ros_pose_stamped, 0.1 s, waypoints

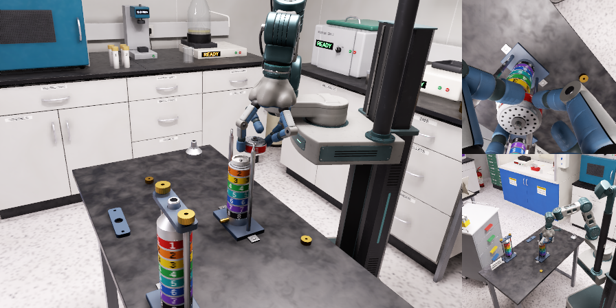R 347 368 221, 7 4 -100, -40 92 1, 47, tips 0 -33 128, 1 0 151, 0 33 127, -71 0 159. Base. Camera 539 1201 573, -11 -90 -42, -99 11 4
pose: {position: {x: 0.3474, y: 0.3685, z: 0.2210}, orientation: {x: -0.205, y: 0.978, z: 0.013, w: 0.036}}
gripper: {position: 0.0468}
thumb: {thumb_x: 0.0000, thumb_y: -0.0331, thumb_z: 0.1284}
index: {index_x: 0.0014, index_y: 0.0000, index_z: 0.1513}
middle: {middle_x: 0.0000, middle_y: 0.0328, middle_z: 0.1274}
ring: {ring_x: -0.0708, ring_y: 0.0000, ring_z: 0.1589}
base: {forward: 0.0000, left: 0.0000, turn_left: 0.000}

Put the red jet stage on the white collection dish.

pose: {position: {x: 0.3769, y: 0.3751, z: 0.2111}, orientation: {x: -0.205, y: 0.978, z: 0.010, w: 0.038}}
thumb: {thumb_x: 0.0000, thumb_y: -0.0331, thumb_z: 0.1283}
index: {index_x: -0.0046, index_y: 0.0000, index_z: 0.1474}
middle: {middle_x: 0.0000, middle_y: 0.0328, middle_z: 0.1273}
ring: {ring_x: -0.0611, ring_y: 0.0000, ring_z: 0.1593}
base: {forward: 0.0000, left: 0.0001, turn_left: 0.000}
